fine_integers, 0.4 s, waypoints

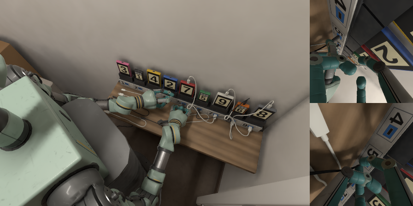R 531 -33 829, 73 40 -55, 49 25 84, 14, tips 0 28 99, 9 -1 139, -8 -1 138. L 509 26 919, 90 -38 -21, 43 86 27, 10, tips 0 0 146, 16 -10 108, -17 -10 109. Base. Camera 169 -295 1705, 28 39 -88, 75 -66 -5
53117,-3281,82874,12483,20615,11232,1412,0,2764,9922,897,-146,13873,-843,-64,13811,50910,2643,91865,5925,16768,-848,982,0,-5,14636,1635,-954,10841,-1697,-1009,10864,0,0,0

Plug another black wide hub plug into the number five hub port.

53322,-3242,82896,12477,20596,11239,3421,0,2770,9995,2268,948,14405,-2248,1037,14364,50960,2649,91840,5923,16770,-852,976,0,-85,14647,1648,-977,10891,-1687,-998,10848,0,0,0
